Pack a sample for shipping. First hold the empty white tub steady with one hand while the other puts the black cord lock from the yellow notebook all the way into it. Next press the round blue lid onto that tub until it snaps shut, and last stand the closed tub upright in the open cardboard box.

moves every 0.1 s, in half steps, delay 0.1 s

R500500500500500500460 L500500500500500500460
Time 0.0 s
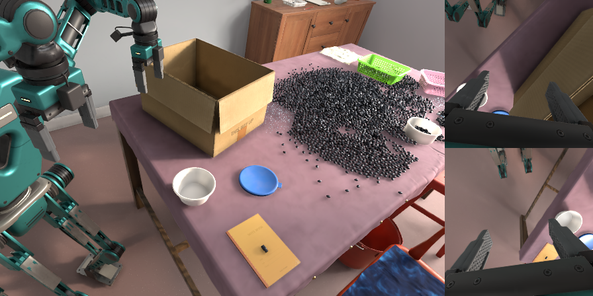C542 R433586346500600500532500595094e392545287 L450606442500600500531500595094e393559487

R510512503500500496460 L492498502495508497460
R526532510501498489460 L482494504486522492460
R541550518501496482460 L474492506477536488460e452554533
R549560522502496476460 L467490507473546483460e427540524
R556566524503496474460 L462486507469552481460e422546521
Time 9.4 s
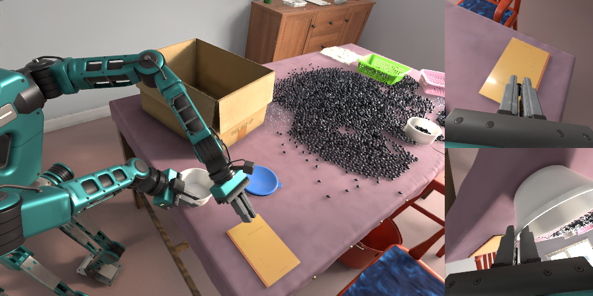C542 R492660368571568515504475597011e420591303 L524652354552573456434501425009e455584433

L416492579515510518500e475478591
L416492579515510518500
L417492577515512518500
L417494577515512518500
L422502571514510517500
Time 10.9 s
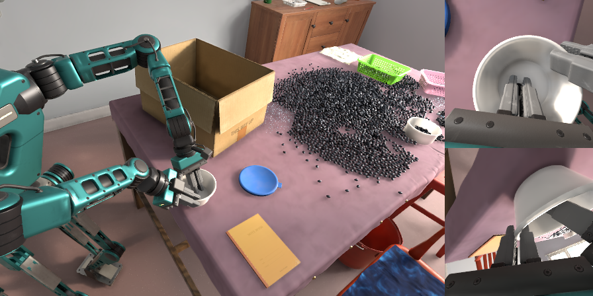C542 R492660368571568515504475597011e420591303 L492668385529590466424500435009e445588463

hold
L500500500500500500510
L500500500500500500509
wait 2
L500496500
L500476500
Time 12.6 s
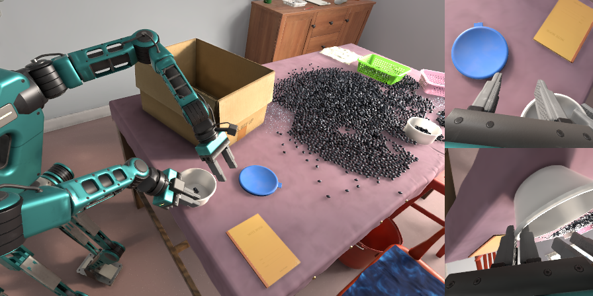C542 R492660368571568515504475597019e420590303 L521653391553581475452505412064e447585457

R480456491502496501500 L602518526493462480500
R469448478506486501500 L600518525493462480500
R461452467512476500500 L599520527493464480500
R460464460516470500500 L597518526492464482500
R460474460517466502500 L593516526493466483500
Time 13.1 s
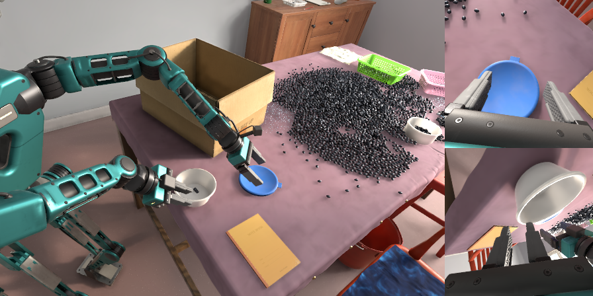C542 R484649363569567528491469595026e413582286 L548658399572569492486503401086e454595442

R461480458517466502500e454470429 L574514520496472486500
R460480460515466501500 L550512514497480489500
R465482465515470501500 L526504507
R472484471513476501500 L508502502499498497500
R485488482507486499500
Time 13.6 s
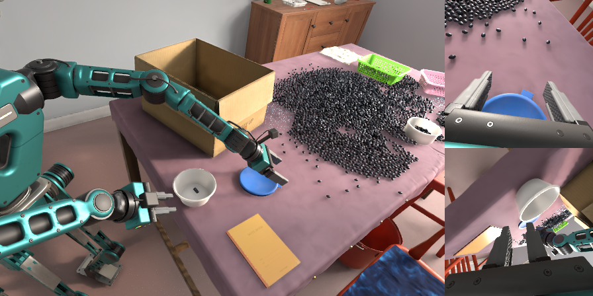C542 R474643352555561557465455582026e402570274 L562660403578562504505500400086e456603430

hold
hold
R500502500
L500502500
L502518501
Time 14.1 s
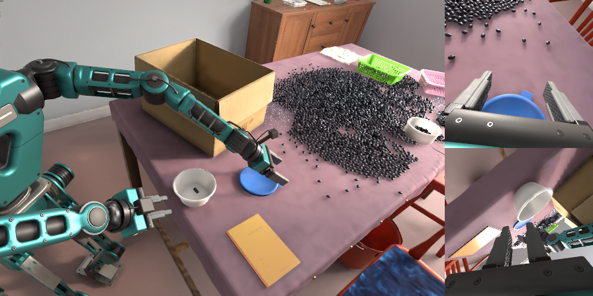C542 R473642351553560560461454580026e401567275 L562661403579562504505500400086e456603430

L502536501
L496538500
L487526499
L466514500
L448504499e497464551
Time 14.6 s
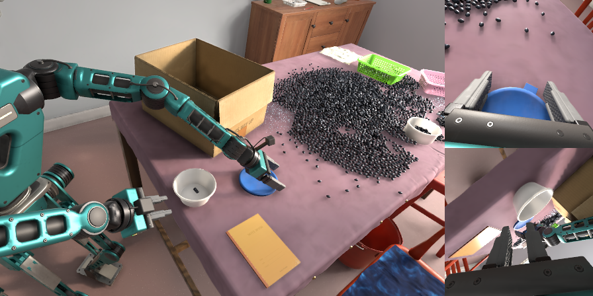C542 R473642351553560560461454580026e401567275 L559668403579561504505500400086e456605432

L437502498
L436506497
L440508497
L451504498
L473490499
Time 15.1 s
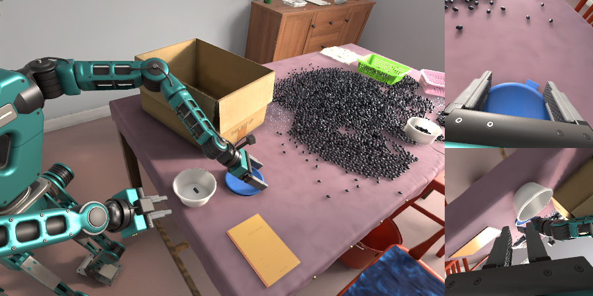C542 R473642351553560560461454580026e401567275 L544667402579561504505500400086e453598445

L496474498500502504460
L509470491501512514460
L512480486503520527460e499482493
L511490481504528534461e505494482
L511496476503530536500e505506473
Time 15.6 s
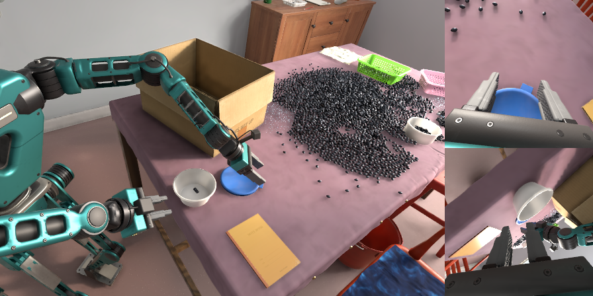C542 R473642351553560560461454580026e401567275 L545662400567574495491502400055e454594444

L507498479503526529500e508512468
L504502484503522524500
L502500492501514514500
L500500496
hold
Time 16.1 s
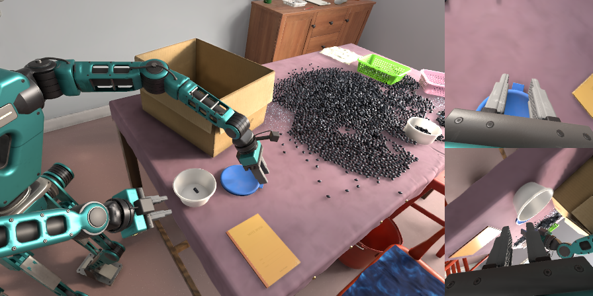C542 R473642351553560560461454580026e401567275 L546662396551585487475500403034e455597437

hold
L504516497500504500500
L507530495500508500503
L506530497500508500500
L504522500
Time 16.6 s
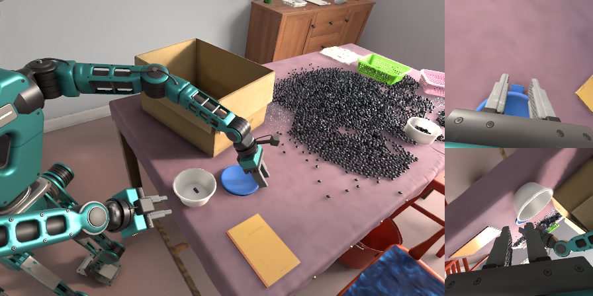C542 R473642351553560560461454580026e401567275 L547667396550585484471500404037e455601435

L503518499
L501516498
L500510500
hold
hold
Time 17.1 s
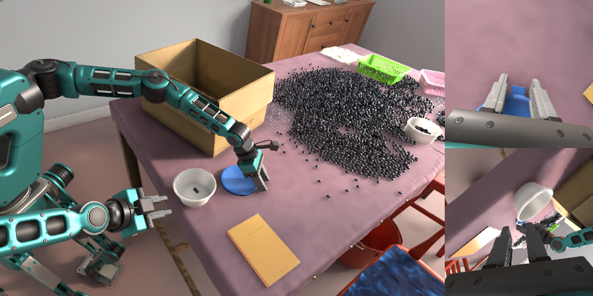C542 R473642351553560560461454580026e401567275 L548670395551585484470500404037e455604434

L500500500500500500480
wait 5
L500500500500500500492
hold
hold
L500476500
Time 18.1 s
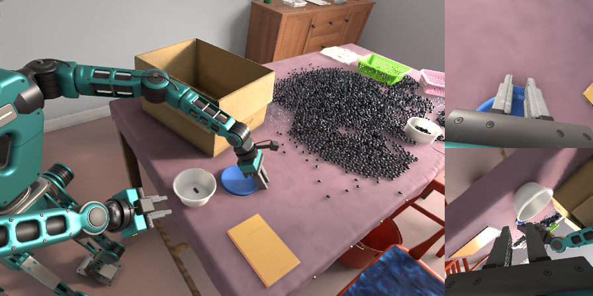C542 R473642351553560560461454580026e401567275 L548670395551585484470500404022e455604434

L497450501
L487432499500494500500
L472430496501484503500e493436526
L444444494501470507500e488430530
L415464492500454509500
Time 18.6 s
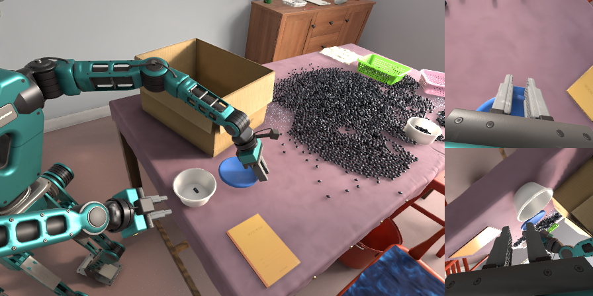C542 R473642351553560560461454580026e401567275 L543655395551585489479500402022e454590441

L399480493500446509500
L397486492500446509500
L400490491500448509500
L409494491500452509500e496472491
L436506492501466507500e498480487
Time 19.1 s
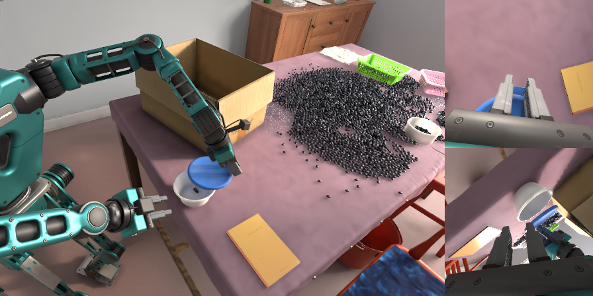C542 R473642351553560560461454580026e401567275 L517650393545589511526499404022e451579444

L466514495500480504500e502496488
L486514497
hold
hold
hold
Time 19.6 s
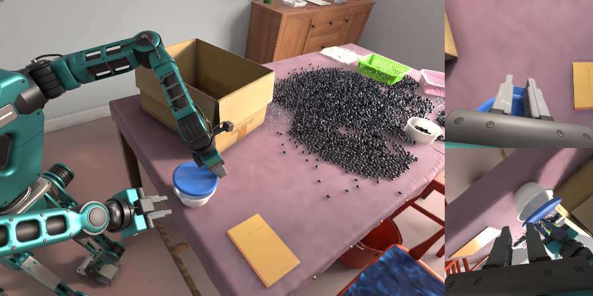C542 R473642351553560560461454580026e401567275 L510652392541590517539500408022e451579443

L502510501
L502518501500498500500
L502518501
L500514500
L499510502
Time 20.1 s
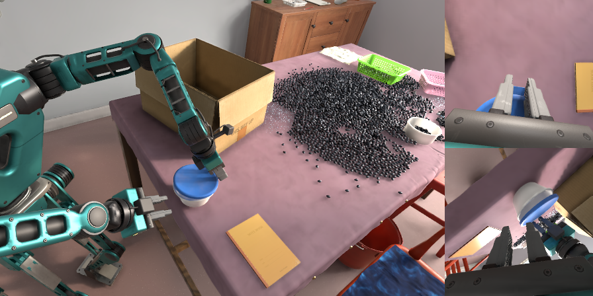C542 R473642351553560560461454580026e401567275 L510655392540590517539500408022e452580442

L500508500
L498506499
L496502498
L495500497501500498500
L495498497502500496500
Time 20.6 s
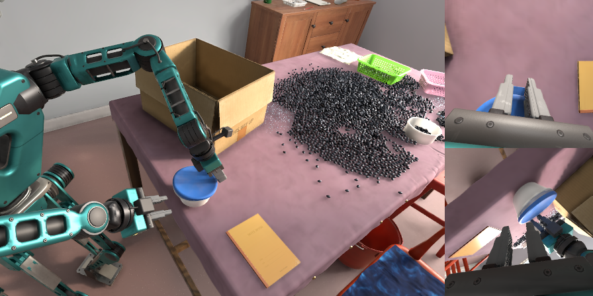C542 R473642351553560560461454580026e401567275 L509657392541590517539500408022e452581442

L496498498504500493500
L498498499503500490500
L500498500504500489500
L500500500505500491500e502508501
L500500500503500495500e502508501
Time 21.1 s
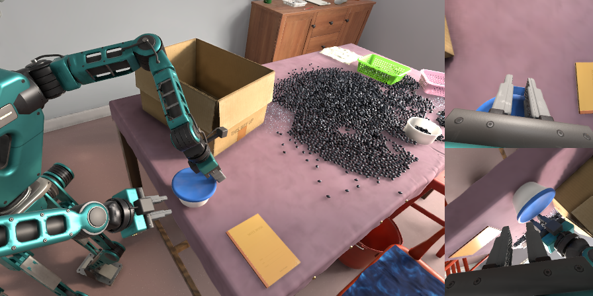C542 R473642351553560560461454580026e401567275 L509656391548585520539500408022e452581441

hold
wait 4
L499502502
hold
hold
L500502500
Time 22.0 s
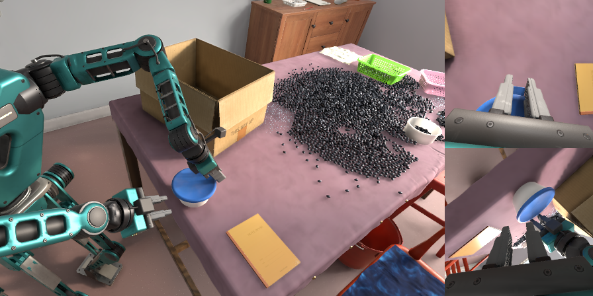C542 R473642351553560560461454580026e401567275 L509656392549585520539499408022e452581442

hold
L500502500500500500512
hold
hold
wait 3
L498488499499500502500
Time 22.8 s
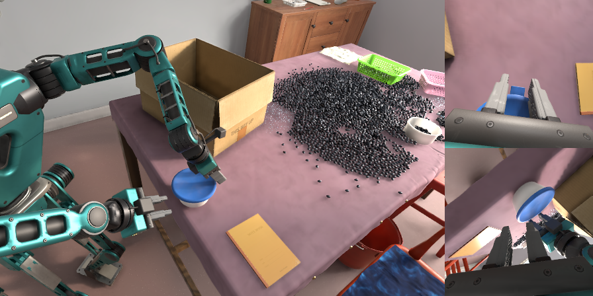C542 R473642351553560560461454580026e401567275 L509656392549585520539499408034e452581442

L495470497498500504500
L478468490493500517500
L452486480486500538500
L433500472479502550500
L426506469477502554500
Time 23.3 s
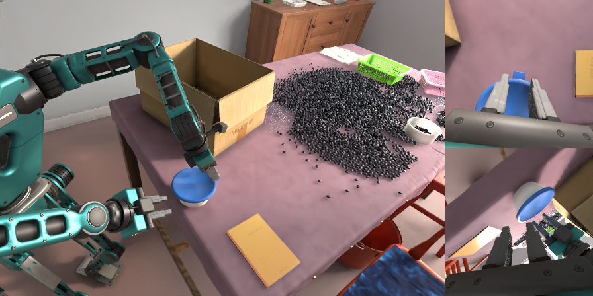C542 R473642351553560560461454580026e401567275 L499652388527596511539500408034e451580445

L437512473480500548500
L458518481486500533500
L475522491492500519500
L490522497e503504495
L498522499e502504496
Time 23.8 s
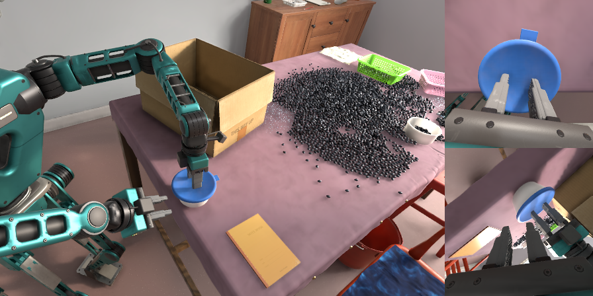C542 R473642351553560560461454580026e401567275 L489656383500600500539500408034e452585445

L501520498e503506495
L500528500e503514499
L500536500e504518497
L499538502e503516499
Le503510495
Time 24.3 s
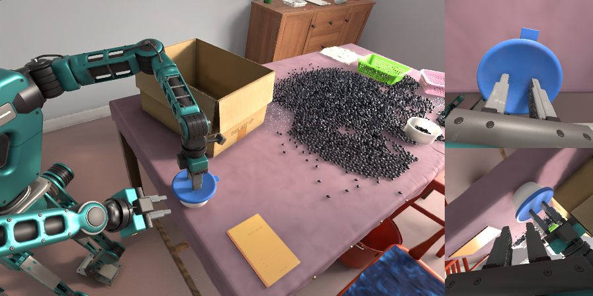C542 R472642351553560560461454580026e401568274 L489657383501600500539500408034e452585445

hold
hold
hold
L499518502499500502503
L503500504
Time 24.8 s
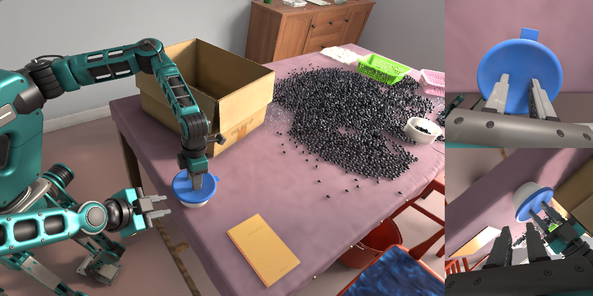C542 R473642351553560560461454580026e401567275 L489657383500600500539500408034e452585445

L518488510499500506500
L535478515494500511500
L550486521491498516500
L561498526491498520500
L563506527493498521500
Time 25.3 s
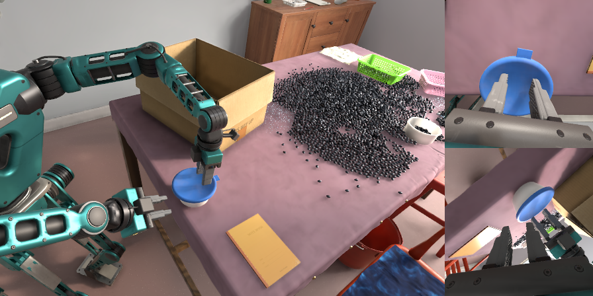C542 R473642351553560560461454580026e401567275 L499654388488599494540500408037e454588441

L556508524492498519500
L537514516494500511500
L520522509497500505500
L509526505
L504526502
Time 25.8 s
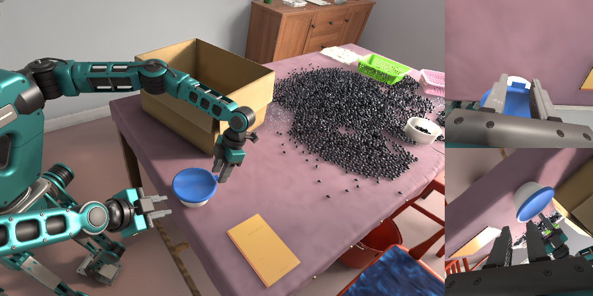C542 R473642351553560560461454580026e401567275 L508658391477597490540500408037e456595431

L502516501
hold
hold
L500500500500500500480
hold
hold
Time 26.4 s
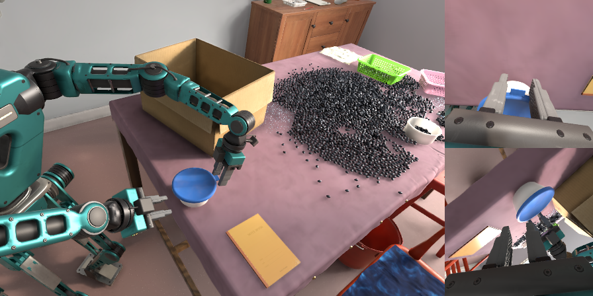C542 R473642351553560560461454580026e401567275 L508660392478597490540500408032e456597431

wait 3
L500500500500500500492
hold
hold
R500498500 L500498500
R500488500e502486501 L500488500e500482500
R500474500e502472501 L500474500e500466500
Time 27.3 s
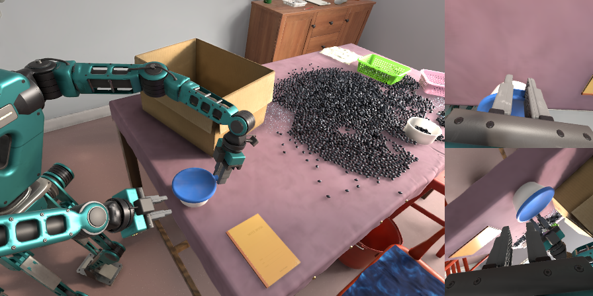C542 R473642351553560560461454580026e401566275 L508660391478597490540500408022e456595431

R500460500e501460503 L500460500e500460500
R500454500e498448508 L500452500e499456502
R500456500e498450508 L500454500e499458502
R500462500e500458504 L500460500e499464502
R500466500e502464501 L500466500e500466500
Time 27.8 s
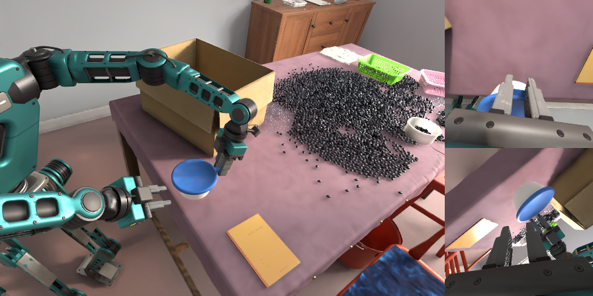C542 R473630351553560560461454580026e401553277 L508649392478597490540500408022e456584431

R500464500e500464500 L500466500e500464500
R500464500e501464498 L500466500e500466500
R500462500e501464498 L500462500e500462500
R500462500e501462498 L500462500e500460500
R500460500e500458500 L500458500e499460502
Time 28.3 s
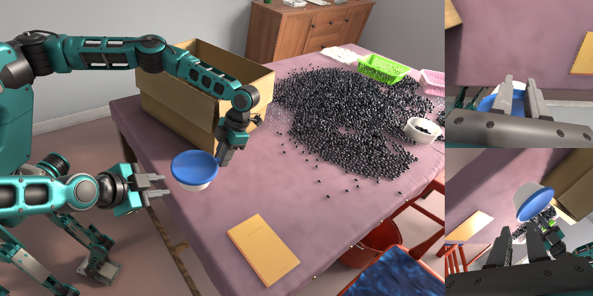C542 R473620351553560560461454580026e401543276 L508639392478597490540500408022e456573431

R500460500e500458500 L500458500e499460502
R500460500e500458500 L500460500e500458500
R500460500e500460500 L500462500e500460500
R500464500e502468496 L500464500e500462500
R500474500e504482489 L500474500e500466500
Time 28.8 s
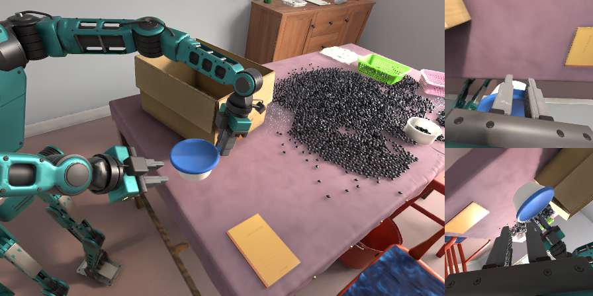C542 R473609351553560560461454580026e401532276 L508627392478597490540500408022e456562431

R500488500e503494490 L500486500e500480500
Re503500495
L500500500
hold
hold
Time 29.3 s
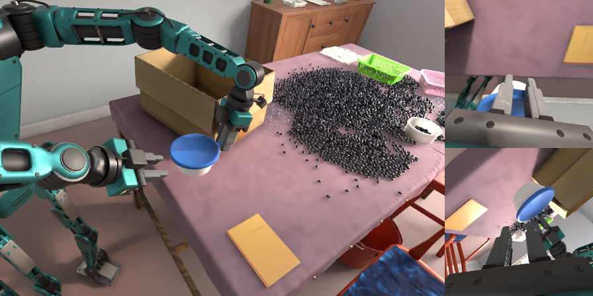C542 R473607351553560560461454580026e401532275 L508625392478597490540500408022e456560431

L500474500500494500500
L499446502500486500500
R500498500 L496422511500478500500
L492410523500474500500
L490412543500470500500
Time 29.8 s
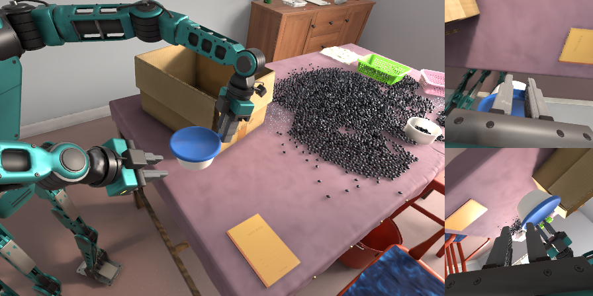C542 R473606351553560560461454580026e401532275 L508612393480597487551500414022e454552438

L484424562499468502500
L477446579499468502500e466468584
L475466591499470502500
L474482597499472502500
L474492597502474501500
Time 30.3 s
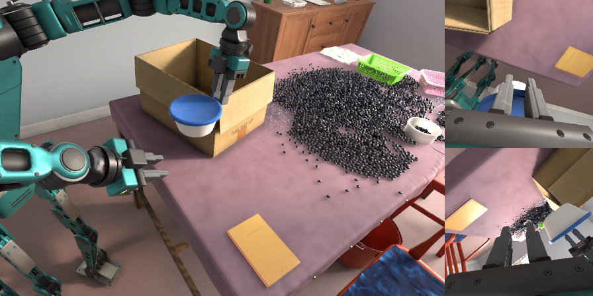C542 R473606351553560560461454580026e401532275 L502597413484597481574499433022e445546460

L473496599502476501500
L473496599500476500500
L473496599500476500500e448510562
L473496599499476502500e448508554
L473496599499476502500
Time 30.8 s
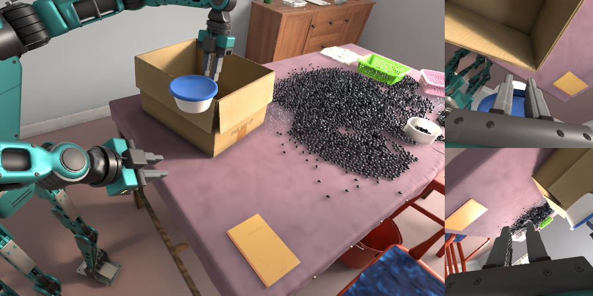C542 R473606351553560560461454580026e401532275 L495595441489597478588499452022e431549479

L475498600502476501500
L475498600502476501500
L473496599500474500500
L473496599500474500500
L473498599500476500500
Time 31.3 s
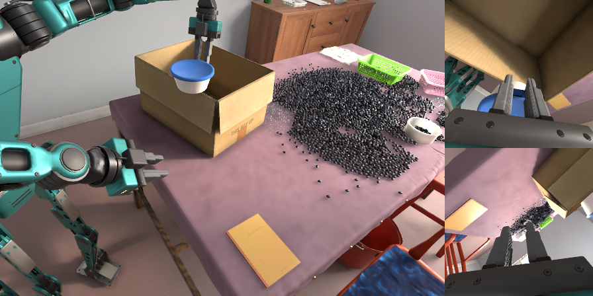C542 R473606351553560560461454580026e401531275 L487595468494597476597499475022e418556489

L475498600500476500500
L476496598502476501500
L474496597502476501500
L476496594500478500500
L480498574500482500500
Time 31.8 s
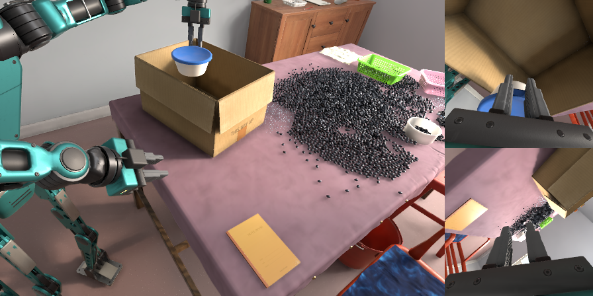C542 R473606351553560560461454580026e401532275 L480594496500597475600500498022e411559493

L487500550502488501500
L495498525502494501500
L501498507500498500500
hold
hold
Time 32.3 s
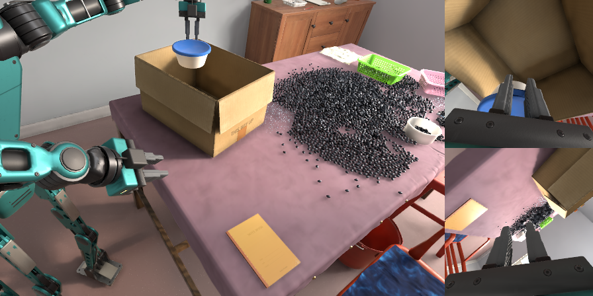C542 R473606351553560560461454580026e401532275 L478594505501597476600500505022e411559493

hold
hold
hold
L501498498
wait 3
L500526500
L500554500
L499578502
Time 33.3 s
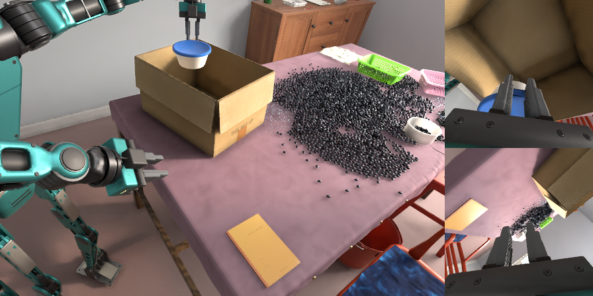C542 R473606351553560560461454580026e401532275 L478597505501597476600500505022e410560493

L499590502
L500596500
L500596500
L500596500
L500596500
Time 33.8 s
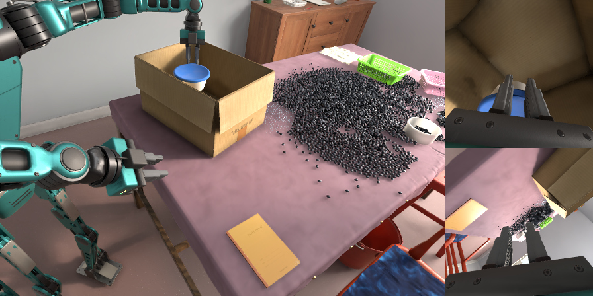C542 R473606351553560560461454580026e401531275 L478623505501597476600500505022e409563494

L499594502
L499594502
L500590500
L500584500
L502562501
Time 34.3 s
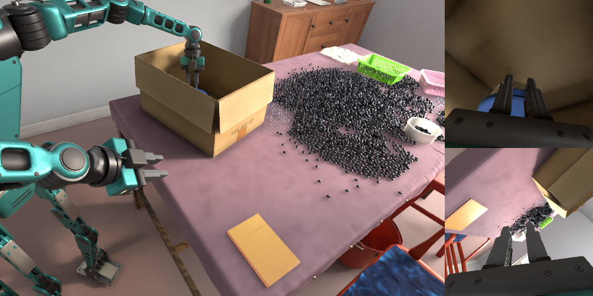C542 R473606351553560560461454580026e401532275 L478649505501597475600500505022e417566490

L500540500
L500526500
L500520500
hold
L500502500
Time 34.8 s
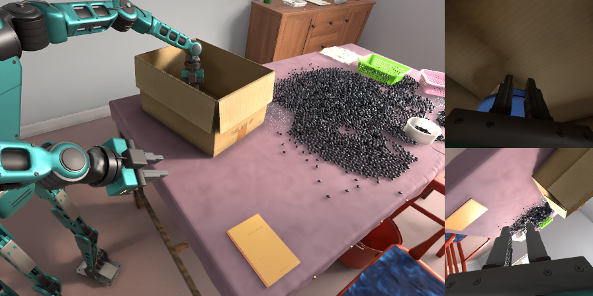C542 R473606351553560560461454580026e401532275 L478659505501597476600500505022e421569487

hold
hold
L500500500500500500512
hold
hold
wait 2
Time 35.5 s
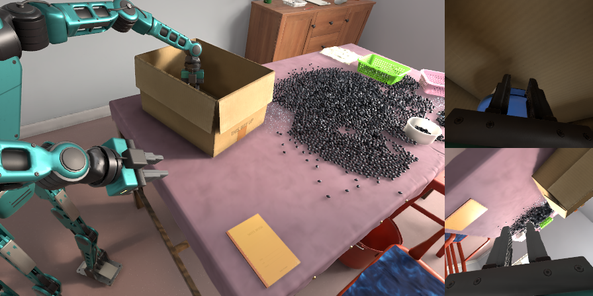C542 R473606351553560560461454580026e401532275 L478659505501597476600500505034e421569487

hold
L500492500
L500472500
L499448502
L499426502
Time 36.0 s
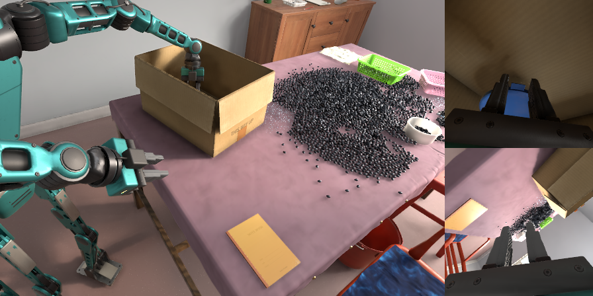C542 R473606351553560560461454580026e401532275 L478653505501597476600500505034e418567489

L500408500
L499396497
L499392497
L500390500
L500390500
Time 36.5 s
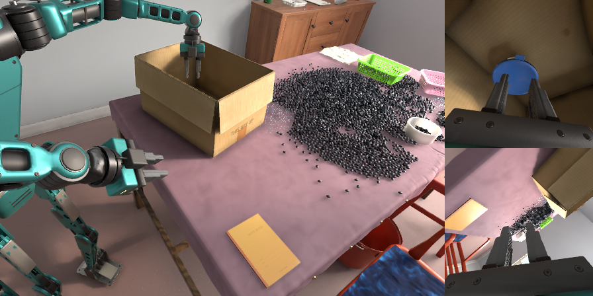C542 R473606351553560560461454580026e401532275 L478624505502597476600499506034e408563494

L499390497
L499402497
L499424497
L501450498
L501478498
